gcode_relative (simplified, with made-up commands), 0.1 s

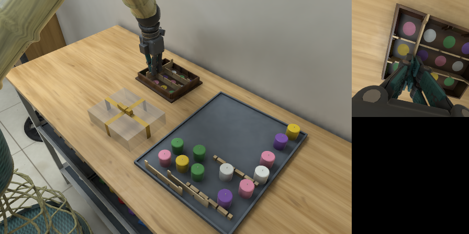R 767 38 50, 5 2 -100, 15 -99 -1, 2. Base. Camera 307 -778 675, 40 60 -69, 81 -58 -3

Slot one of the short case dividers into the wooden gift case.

G91 G1 X-0.5 Y0.3 Z-2.3 A0.0 B0.0 C0.0 S0.0
